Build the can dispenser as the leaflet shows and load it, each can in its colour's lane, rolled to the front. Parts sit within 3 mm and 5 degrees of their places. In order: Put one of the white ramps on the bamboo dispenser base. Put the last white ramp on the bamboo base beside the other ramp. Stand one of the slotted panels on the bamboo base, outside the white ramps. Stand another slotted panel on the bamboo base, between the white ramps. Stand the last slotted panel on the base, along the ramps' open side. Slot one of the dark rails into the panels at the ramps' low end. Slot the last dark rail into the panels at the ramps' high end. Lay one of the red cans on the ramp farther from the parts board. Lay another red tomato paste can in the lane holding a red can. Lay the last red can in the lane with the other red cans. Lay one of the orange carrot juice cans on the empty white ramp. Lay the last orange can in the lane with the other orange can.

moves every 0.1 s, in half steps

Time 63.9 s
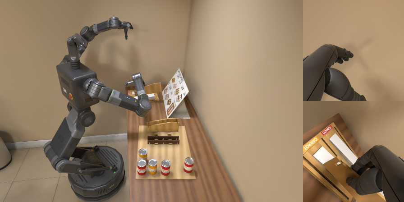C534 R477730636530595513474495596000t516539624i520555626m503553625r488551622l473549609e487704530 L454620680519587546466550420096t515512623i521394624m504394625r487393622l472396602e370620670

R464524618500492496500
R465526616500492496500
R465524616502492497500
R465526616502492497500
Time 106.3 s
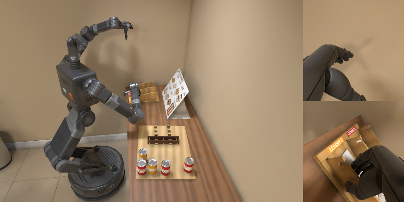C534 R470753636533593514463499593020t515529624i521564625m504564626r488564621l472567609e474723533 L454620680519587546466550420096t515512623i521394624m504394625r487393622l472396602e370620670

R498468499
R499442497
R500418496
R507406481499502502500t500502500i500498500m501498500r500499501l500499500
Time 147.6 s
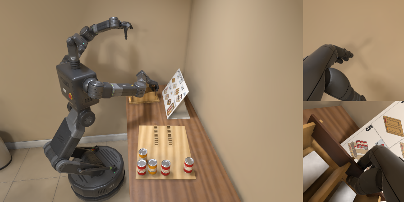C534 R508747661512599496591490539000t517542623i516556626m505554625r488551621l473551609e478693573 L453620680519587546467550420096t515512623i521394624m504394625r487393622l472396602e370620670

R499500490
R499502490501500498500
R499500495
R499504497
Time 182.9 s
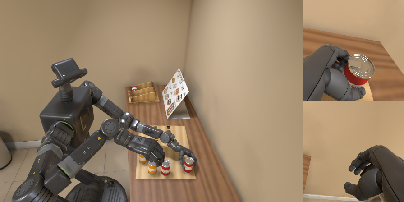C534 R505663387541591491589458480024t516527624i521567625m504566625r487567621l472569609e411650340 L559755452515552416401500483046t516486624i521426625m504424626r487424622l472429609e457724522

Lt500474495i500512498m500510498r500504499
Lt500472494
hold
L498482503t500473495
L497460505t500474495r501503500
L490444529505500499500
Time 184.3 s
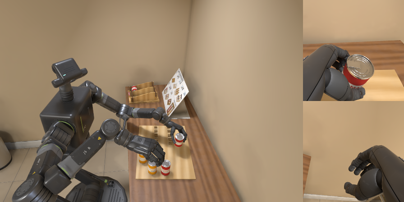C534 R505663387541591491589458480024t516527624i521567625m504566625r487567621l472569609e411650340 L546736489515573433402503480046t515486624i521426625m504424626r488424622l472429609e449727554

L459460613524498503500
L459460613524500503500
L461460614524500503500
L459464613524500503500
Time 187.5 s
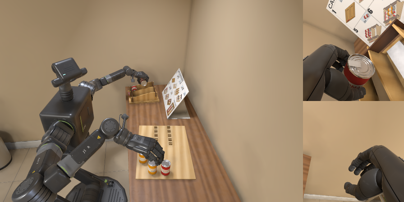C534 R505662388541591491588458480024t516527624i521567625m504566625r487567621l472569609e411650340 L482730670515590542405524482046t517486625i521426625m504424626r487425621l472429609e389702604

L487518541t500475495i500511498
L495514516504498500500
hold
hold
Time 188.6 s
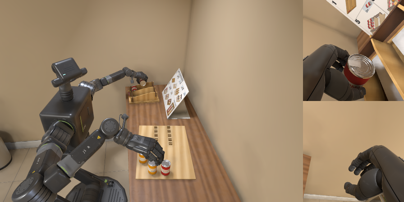C534 R505662388541591491588458480024t516527624i521567625m504566625r487567621l472569609e411650340 L481733675514588546405525481046t517486625i521426625m504424626r487425621l472429609e390703604

hold
Lt498475495
hold
L501498498
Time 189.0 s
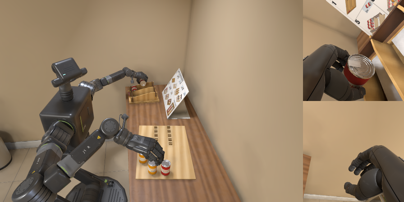C534 R505662388541591491588458480024t516527624i521567625m504566625r487567621l472569609e411650340 L481733675514588546405525481046t516486625i521426625m504424626r487425621l472429609e390703604

L498508499501502498500
L497520498
L496526500
L498524503
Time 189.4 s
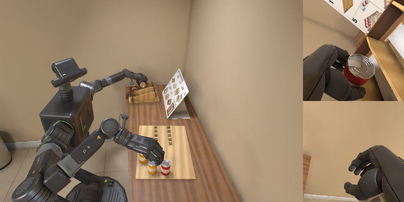C534 R505662388541591491588458480024t516527624i521567625m504566625r487567621l472569609e411650340 L480737676515587546405526482046t516486625i521426625m504424626r487425621l472429609e389705603

L501520503503500499500
L502520497506500501500t498476495m501509497r500503500
L501522491512500503500
L502526489517500503500
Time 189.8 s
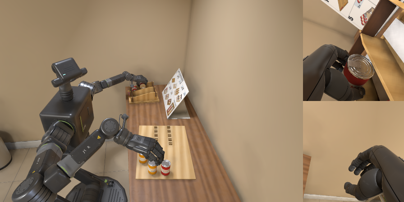C534 R505662388541591491588458480024t516527624i521567625m504566625r487567621l472569609e411650340 L480742675514585551405526484046t515486624i521426625m504424625r487424622l472429609e389707602

L502530489520500502500
L502532492520500502500t499474495m501510498
L501534494513500501500
L501530494509500501500
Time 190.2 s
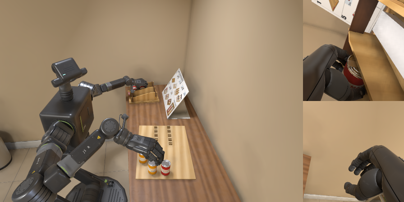C534 R505662388541591491588458480024t516527624i521567625m504566625r487567621l472569609e411650340 L480749675513579559405526486046t515486624i521426625m505424626r487424622l472429609e388712599

L502520497
L502510497t499475495r500504499
L501500498
hold
Lt499476495i500510498r500503499
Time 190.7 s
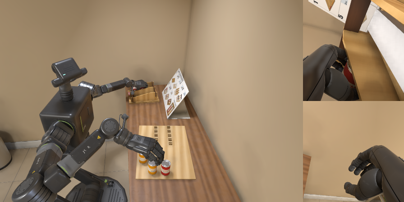C534 R505662388541591491588458480024t516527624i521567625m504566625r487567621l472569609e411650340 L480751675513579560404526487046t515486624i521426625m505424626r487425621l472429609e389714598

hold
Lt499478496m500509498
Lt499489499i500505499m500504499r500501500
Lt500501500i499500500m500500501r500500501
Li500499500m500499500r500499500l500499500
Lt500501500i500498500m500498500r500498500l500498500
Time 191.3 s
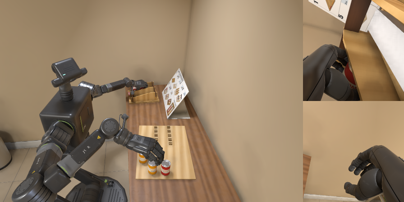C534 R505662388541591491588458480024t516527624i521567625m504566625r487567621l472569609e411650340 L480751675513579560404526487050t516489625i521425626m505423626r487424622l472429609e389714598

Lt500501500i500498500m500497499r500497500l500497500
Lt500502500i500497500m500497500r500496500l500496500
Lt499505500i500490500m500493500r500492500l500489500
Li500491500m499494500l500487500
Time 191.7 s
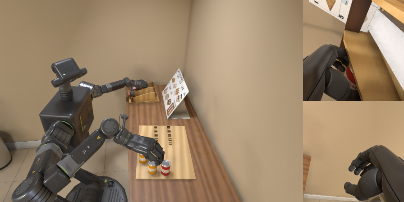C534 R505662388541591491588458480024t516527624i521567625m504566625r487567621l472569609e411650340 L481751675513579560405526487060t515492625i521417626m505417626r487417622l472420609e389714598

L501500498t500501500i500495500
Lr501499500l500495500
L498486499t500498500
L497466498t500500499i500499500m500499500r500498500l500499500
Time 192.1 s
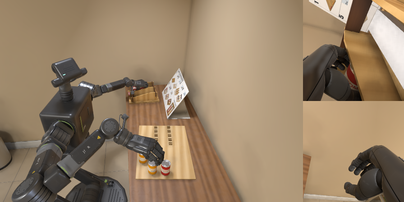C534 R505662388541591491588458480024t516527624i521567625m504566625r487567621l472569609e411650340 L480750675513579560404526487062t515492625i521415626m504415626r488415622l472412609e389713598

L496438491499502502500t500506500i500494500m500494500r500493500l501497499
L496418479496502502500t500506500r500494500
L505416454493504503500l501497499
L513436424488506504500
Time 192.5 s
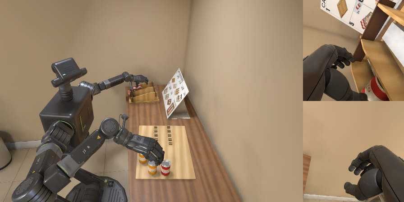C534 R505662388541591491588458480024t516527624i521567625m504566625r487567621l472569609e411650340 L480735669513581558404525488073t515497625i521409626m504409626r488409622l473409608e385710599

L522460399484508507500l500499500
L524476386483510509500
L526486383482510510500l499498500e498494503
L528490384480510509500e503490507
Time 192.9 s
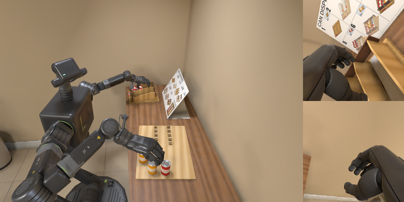C534 R505662387541591491588458480024t516527624i521567625m504566625r487567621l472569609e411650340 L485731647512587547402518491074t515498625i521409626m504409626r488409622l473408608e384710599

L528488384480512509500
L529488382480512509500
L529488382480510509500
L528488384480510509500
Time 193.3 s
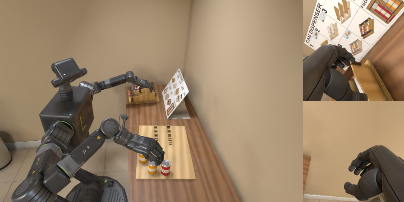C534 R505662387541591491588458480024t516527624i521567625m504566625r487567621l472569609e411650340 L490730624509593535401511496074t515498625i521409626m504409626r488409622l472408608e387708601

L528490384479510508500
L528492384479512508500
L528492384479510508500
L527492386479510508500
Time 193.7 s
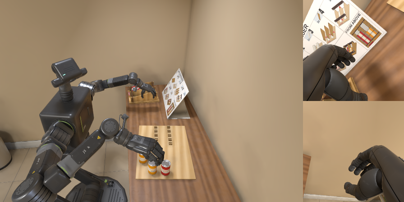C534 R505662387541591491588458480024t516527624i521567625m504566625r487567621l472569609e411650340 L495728601506597521400506502074t515498625i521409626m504409626r488409622l472409608e393704603

L528494384476510509500e546464516
L528496384476512509500
L528498384476512509500
L529500387474510508500
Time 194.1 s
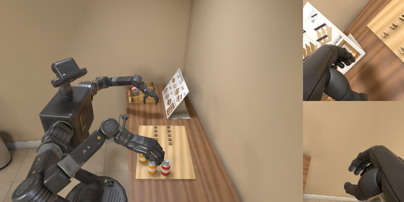C534 R505662387541591491588458480024t516527624i521567625m504566625r487567621l472569609e411650340 L500728578501600506400500509074t515498625i521409626m504409626r488409622l472409608e404697606

L530500385472510508500e568532476
L530502385472512508500e572554462
L530504385472512508500
L528506384472510508500
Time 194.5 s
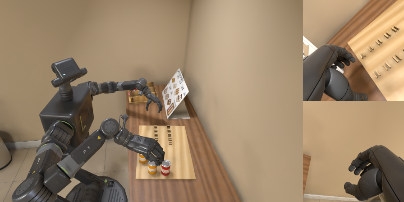C534 R505663387541591491589458480024t516527624i521567625m504566625r487567621l472569609e411650340 L506729555494599487401496517074t515498625i521409626m504409626r488409622l472409608e417705600

L528508384470510510500
L529510387470510510500
L528510388469510509500
L527512386466510510500
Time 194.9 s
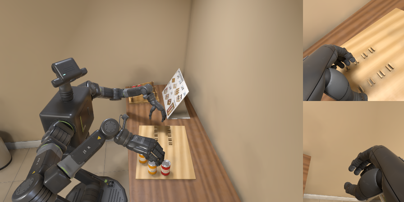C534 R505662387541591491589458480024t516527624i521567625m504566625r487567621l472569609e411650340 L511731531486594468403494524074t515498625i521409626m504409626r488408622l472409608e430714589

L528514388466512510500
L528516388466512510500
L528518388466510510500
L526520387468510511500
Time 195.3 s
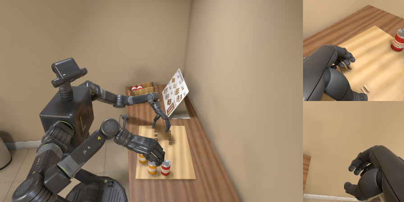C534 R505663387541591491589458480024t516527624i521567625m504566625r487567621l472569609e411650340 L517734509476583449406493533074t515498625i521409626m504409626r488409622l472409608e439722575

L526520387466510510500
L526520387466510510500
L528520388465508512500
L528520388465508512500
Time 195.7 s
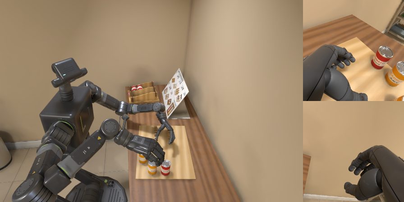C534 R505663387541591491589458480024t516527624i521567625m504566625r487567621l472569609e411650340 L522737486466567434409494541074t515498625i521409626m504409626r488408622l472409608e447727559

L525520389465510512500
L526520387466510510500
L525518393469508509500
L523518404472508508500
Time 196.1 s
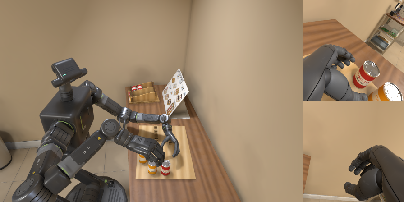C534 R505663387541591491589458480024t516527624i521567625m504566625r487567621l472569609e411650340 L527741463457548424412498548074t515498625i521409626m504409626r488408622l472409608e453728540

L514518427477506507500
L502520450486502503500
L496516476
L495508492
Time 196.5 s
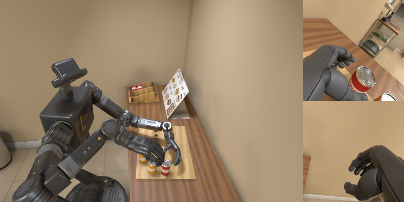C534 R505663387541591491589458480024t516527624i521567625m504566625r487567621l472569609e411650340 L528744454454540421414500550074t515498625i521409626m504409626r488408622l472409608e455726530

hold
L499500502500500500500
L499498502
hold
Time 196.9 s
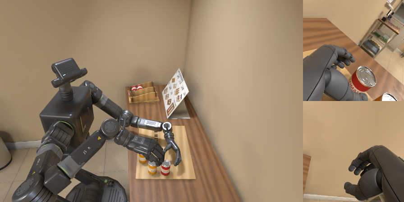C534 R505663387541591491589458480024t516527624i521567625m504566625r487567621l472569609e411650340 L528745454454540421414500550074t515498625i521409626m504409626r488408622l472409608e455726529

hold
hold
L497498505
L496498507
hold
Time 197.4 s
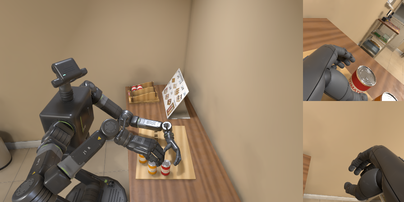C534 R505663387541591491589458480024t516527624i521567625m504566625r487567621l472569609e411650340 L527745454454541421413500550074t515498625i521409626m504409626r488408622l472409608e455726530

hold
hold
L494510491
L489522479
L483532471
